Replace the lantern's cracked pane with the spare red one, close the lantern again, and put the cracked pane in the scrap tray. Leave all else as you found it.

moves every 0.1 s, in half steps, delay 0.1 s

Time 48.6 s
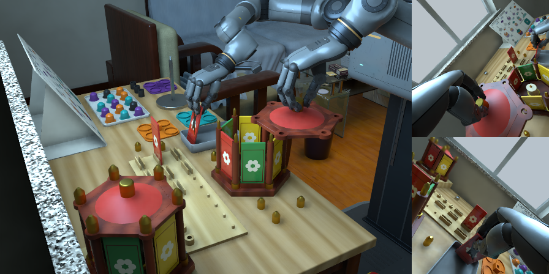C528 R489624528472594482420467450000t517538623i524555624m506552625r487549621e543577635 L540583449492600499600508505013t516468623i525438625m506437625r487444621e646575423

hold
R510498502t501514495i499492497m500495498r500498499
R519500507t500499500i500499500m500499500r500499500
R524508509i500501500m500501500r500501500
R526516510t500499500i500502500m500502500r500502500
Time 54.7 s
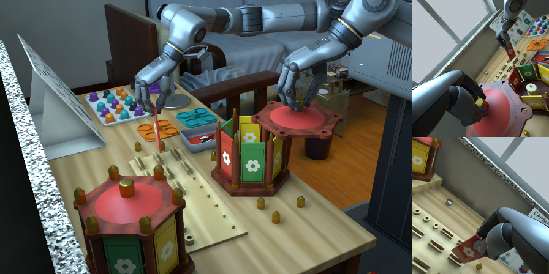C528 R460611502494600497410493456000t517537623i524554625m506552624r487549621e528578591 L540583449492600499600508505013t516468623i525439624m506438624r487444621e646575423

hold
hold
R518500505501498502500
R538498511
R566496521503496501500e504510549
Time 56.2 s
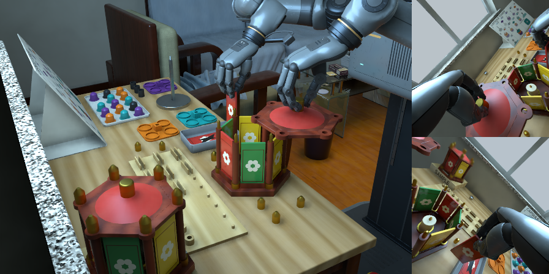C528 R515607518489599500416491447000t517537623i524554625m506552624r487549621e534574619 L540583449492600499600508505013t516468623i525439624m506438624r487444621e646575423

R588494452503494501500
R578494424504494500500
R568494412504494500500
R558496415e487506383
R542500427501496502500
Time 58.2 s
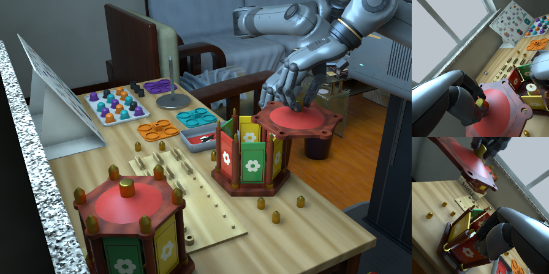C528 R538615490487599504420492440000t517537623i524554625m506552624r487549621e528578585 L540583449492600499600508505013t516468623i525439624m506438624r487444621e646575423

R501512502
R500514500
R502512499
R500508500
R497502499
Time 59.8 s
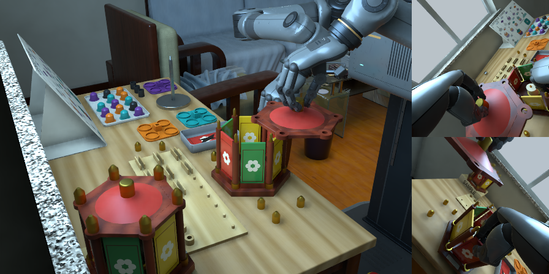C528 R537619490487599503420492440008t516528622i524553625m506551624r487548621e528580586 L540583449492600499600508505013t516468623i525439624m506438624r487444621e646575423

Rt500500502
hold
Rt500502501
hold
Rt500501500
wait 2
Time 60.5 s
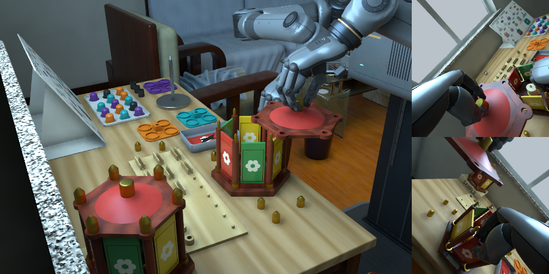C528 R537619490487599503421492440009t515527624i524553625m506552624r487548621e528580586 L540583449492600499600508505013t516468623i525439624m506438624r487444621e646575423

R500496500t501503500i501510499m500512501r499515500
R500490500t501497500i502517500m500517501r498521500
R500482500t501494500i502518500m500518501r498518500
R501474502i501512500m500512500r499512500
R501464502r499507500e499492498
R500460500m500502500
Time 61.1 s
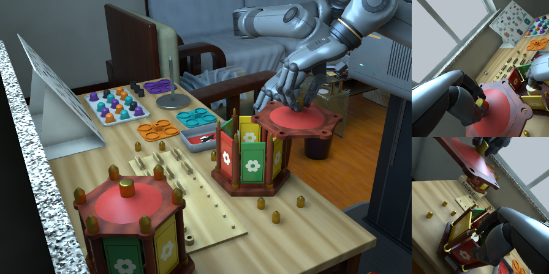C528 R537615490487599503421492440031t517523624i526571625m506570625r486568621e528578585 L540583449492600499600508505013t516468623i525439624m506438624r487444621e646575423

R500474500
hold
hold
hold
R500486500
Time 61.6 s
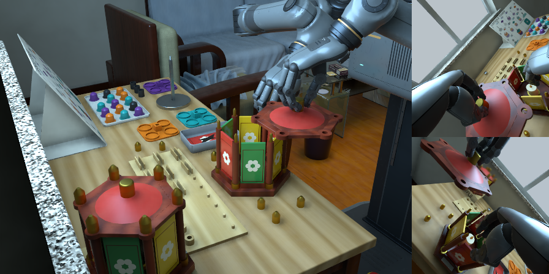C528 R537610490487599503421492440035t516521623i526572625m506573625r485573621e528576585 L540583449492600499600508505013t516468623i525439624m506438624r487444621e646575423

R496472502500498500500
R476468511497496499500 Lt504468486m500515492
R453474523497494499500
R427484533498492496500
R411492540498490496500
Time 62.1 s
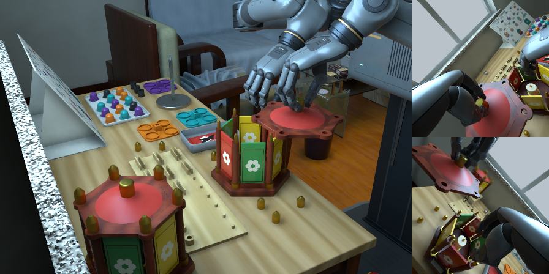C528 R530603493488599502423492437035t517521623i526572625m506573625r485573621e528574590 L540583449492600499600508505013t516468623i525439624m506438624r487444621e646575423

R405496543497490497500
R406498540497490497500 L499500503
R410510538497488497500 L493504514
R418528537497488497500 L485510531
R440558527497488497500e512536536 L471520557500502500500e461506506
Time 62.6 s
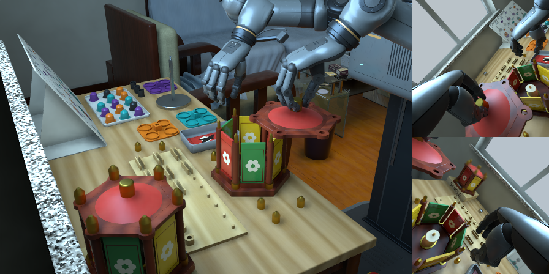C528 R505604504491600498429492430035t517521623i526572625m506573625r485573621e530576608 L539584451492600499600508505013t516468623i525439624m506438624r487444621e645575423

R465584516497488497500 L458528578
R485598507497488497500 L454532588500502500500
R496600502497490497500 L453534591502502499500
R502598499497492497500 L455536590
R502592499497492499500 L457534585500502500500
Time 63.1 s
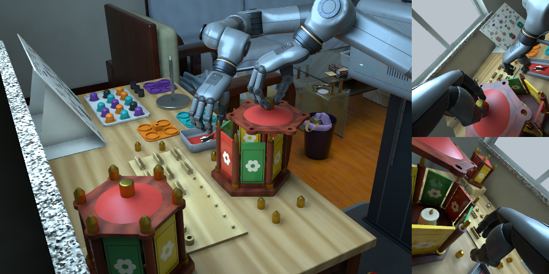C528 R498628507495600494437492423035t517521623i526572625m506573625r485573621e533586615 L527593473493600500600507503013t515468623i525440624m506437624r487444621e629579427

R500568500 L469528562t507468486i498519492m500516492
R502544499 L480520539i499513495m500518492
R504520498 L493508519
L500502504501500502500
hold
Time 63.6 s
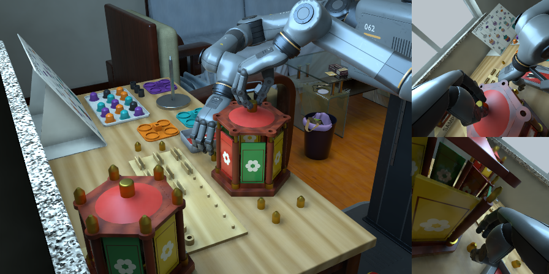C528 R498642506495600493439492421035t517521623i526572625m506572625r485573621e535593615 L521598485493600499600507502011t516468623i524444623m506436625r487444621e617582433

hold
R501512502t500503500i500497500m500497500r500497500 L500498504497498499500
R502524504t500506500i500495500m500495500r500495500 L500498509496496495500
R502530504501500497500m500495500 L499504507497498497500
R500526504t500505500i500495500m500495500r500495500 L499510503
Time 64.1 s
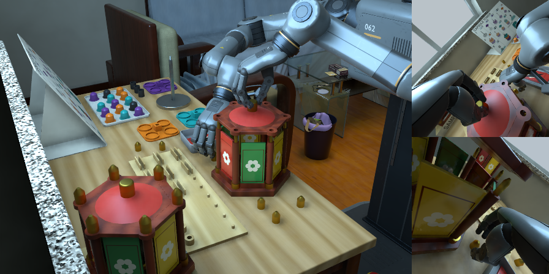C528 R499645507495600493439492421028t517525623i526569625m506569625r485570621e535593616 L521598486495600497600505504011t516468623i524444623m506436625r487444621e616582434

R501516502t500504500i500495500m500495500r500495500 L500514500
Rt500503500i500495500m500495500r500495500 L502516499
Rt500504500i500495500m500495500r500495500 L503516501t505468486m500518491
Rt500504500i500495500m500495500r500495500 L500516500
Rt500504500i500495500m500495500r500495500 L500514500
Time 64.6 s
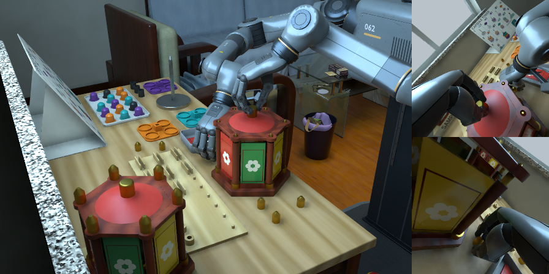C528 R499648507496600494439493421017t517530624i525563625m506563625r486563621e535595615 L521602487495600497600505504011t516468623i524444623m506436625r487444621e617583434

Rt500504500i499494500m500495500r500495500 L500512500
Rt500499500i500499500m500494500r500495500
Rt502514496i499492497m500496498r500495500
Rt504528489i499486494m500494496
Rt504531486i499484493m500494495
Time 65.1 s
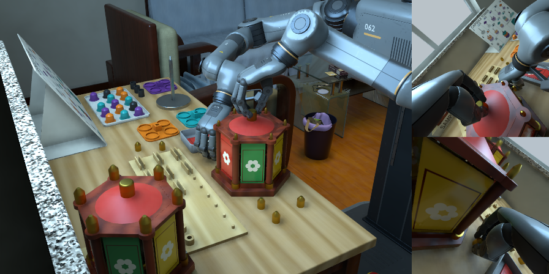C528 R499648507496600494439493421010t517531624i525558625m506557625r487556621e535595615 L521605487495600497600506504011t516468623i524444623m506436625r487444621e617585434

Rt503526489i499486494m500493496r500499500
R500496500t504526489i499483493m500490496r500498500
R500482500i499482493
R500466500i498481492m500488495 Li499512495m500519490
R500460500t505526488
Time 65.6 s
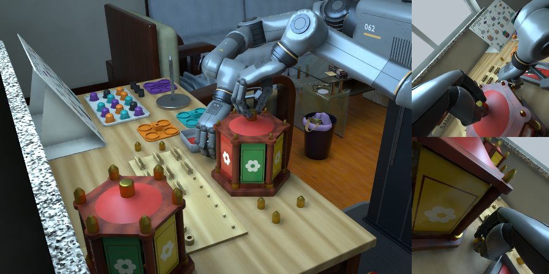C528 R499646507496600494439493421007t516536623i525559625m506559625r487552621e535594616 L521605487495600497600505504011t516468623i524444623m506436625r487444621e617585434

R500462500t505527488
R500476500t505528488i498481492
Rt505528487m500488494
Rt506529486i498480491
Rt506530486m500487494
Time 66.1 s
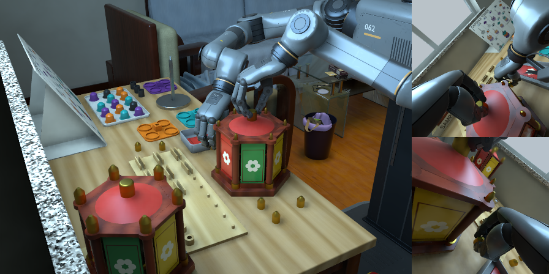C528 R499639507496600494439493421006t516536623i525559625m506559625r487552621e534591616 L521605487495600497600505504011t516468623i524444623m506436624r487444621e617585434

Rt506531486i498479491 Lt504475491i499509497m500515493
Rt506531485 Lt501491498i500503499m500505498
R500496500t506532484i498478490 Lt500501500i500499500m500499500r500499500
R500482500m500486493 L500500500t500501500i500499500m500499500r500498500
R500462500t507533483i498477489 Lt500501500i500498500m500498500r500497500
R500430500 Lt500502500i500497500m500498500r500497500
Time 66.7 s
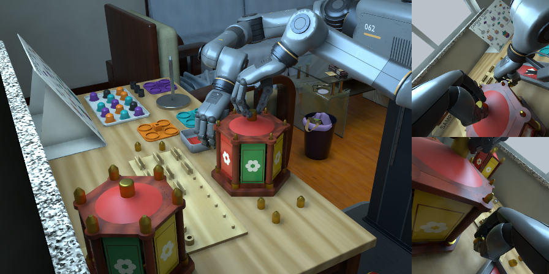C528 R499639507496600494439493421006t516536623i525559625m506559625r487552621e534591616 L521605487495600497600505504014t516470623i524443623m506435625r487444621e617585434

R502404499 L502496499t500506499i501493500m500495499r499493500
R503392501 L502482499t501512500i501485501m500490500r499488500
R511392500e493466494 L501470497t501510500m500493500r499488500e497478499
R537404494499500503500e495472494 L504468479t501506500i501491501r499490500
R566422490 L510472454t500501500
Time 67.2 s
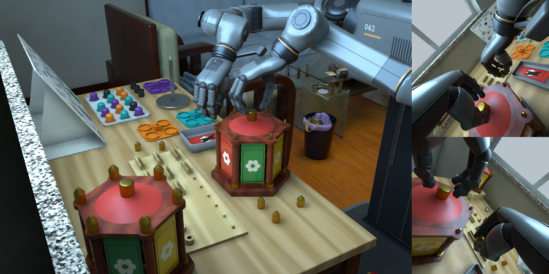C528 R500613507496600494439492421006t516536622i525559625m506559625r487552621e533582615 L521602486495600497600505504035t516480623i526430624m506426625r485431621e617582433

R588454487 L517488425
R602482483 L520502403
R605498484 L521508394501500502500
R596506485 L519510395
R566516490 L519520400501500502500
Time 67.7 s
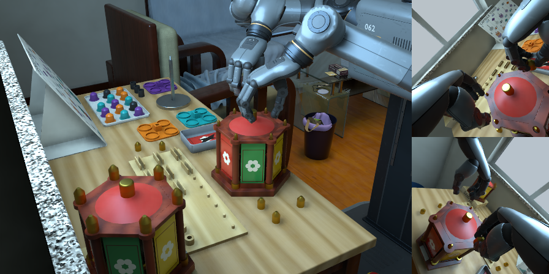C528 R523602504494600493439491421006t516536622i525559625m506559625r487552621e532577613 L525599465494600498600506504038t517481623i526427624m506426625r485426621e629581427

R532524494 L518534409i500499500
R510518498499500498500 L515562430503500501500
L509586452e540522495
L507600471
L504604480501498502500
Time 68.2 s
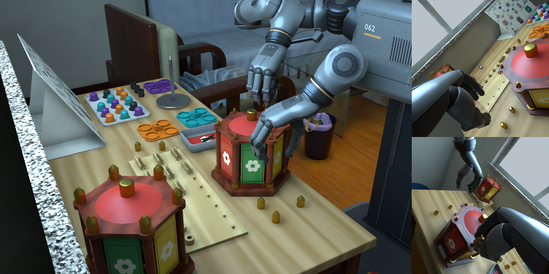C528 R533606502495600493439491421006t516536622i525559625m506559625r487552621e531578611 L529613444493600499600507504038t516481623i526426624m506426625r485426621e644585424

L503604488
L502596490
Rt507532484 L500574496
L499546498
L500520500
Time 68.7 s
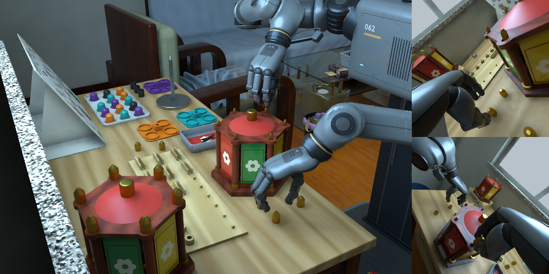C528 R533606502495600493439491421006t516536622i525559625m506559625r487552621e531578611 L530638440492600500600508504038t516481623i526426624m506426625r485426621e647596425

L501506502
hold
hold
R503504503498500501500 L502512499t500498500i500502500m500503500r500502500
R505508502 L502524499t500495500i500504500m500505500r500505500
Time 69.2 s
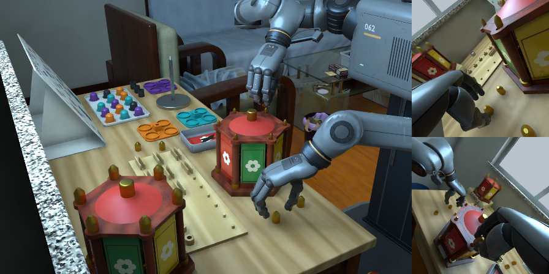C528 R533606502495600493439491421006t517536623i525559625m506559625r487552621e531578611 L530641440492600500600508504038t516481623i526426624m506426625r485426621e648597426

R503512501 L504530498m500505500
R500514500 L504528498t500496500i500504500m500505500r500504500
R500516500 L502518499t500497500i500504500m500505500r500504500
R501518502 L501506502t500497500i500504500m500505500r500504500
R501518502 Lt500497500i500504500m500505500r500504500
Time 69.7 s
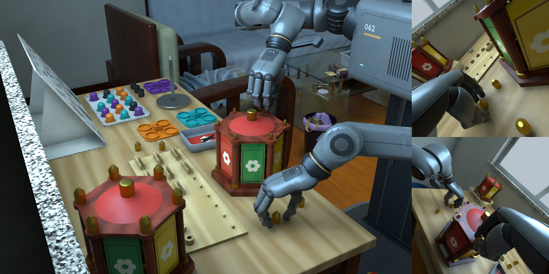C528 R533610502495600492439491421006t517536623i525559625m506559625r487552621e531579612 L530648440492600500600508504027t517476623i526431624m506432625r486432621e648600427

R501516502 Lt500497500i500504500m500505500r500504500
R503518501 Lt500497500i500504500m500505500r500504500
R503522503 Lt500496500i500504500m500505500r500504500
Lt500496500i500504500m500505500r500504500
Rt505533483i498478490m500487494 Lt500496500i500504500m500506500r500504500
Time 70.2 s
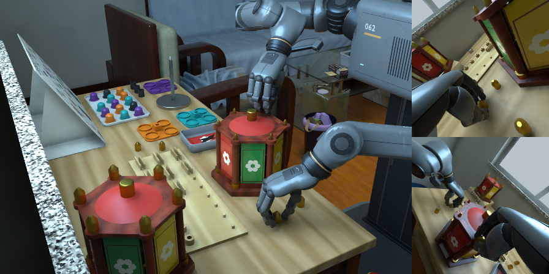C528 R533611502494599491439489421006t516537622i525559625m506559625r487552621e531580612 L531648440492600500600508504015t517471623i525438624m506441625r486439621e648600427

R501510502 Lt500496500i500504500m500506500r500505500
R501500502 Lt500501500i500505500m500500499r500505500
R501498502 Lt501494498i500503499m500503498r501506500
R501496502 L500498500t502479493i499510496m500506497
L500482500t503471489i499513494m500509496
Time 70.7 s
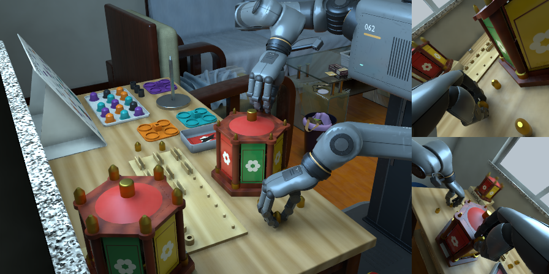C528 R533611502494600492439490421006t515537622i525559625m506560625r487552621e531579612 L530648440492600500600508504011t517470624i525442625m506444625r487445621e648600427

L500466500t503474490
L501460502i499514494m500510495r500501500
L501462502
L500474500
hold
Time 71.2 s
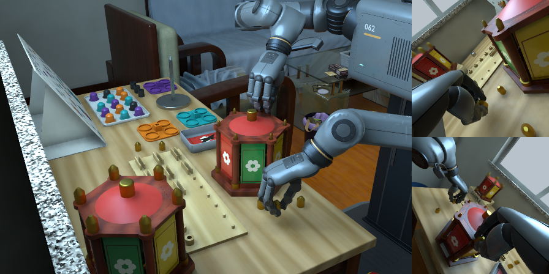C528 R533611502495600492439491421006t515537622i525559625m506560625r487552621e531579612 L530640440492600500600508505006t516466623i525441624m506444625r487448621e648597426

R501496502
hold
Rt505525489i499483493m500489496 L501498502
Rt502509497i500494498m500496499 L502486504
R501498502t500499500i500501500m500501500r500501500 L501468506
Rt500499500i500501500r500502500 L500442509e495470494
Rt500499500i500501500m500502500r500503500 L498418510498500501500
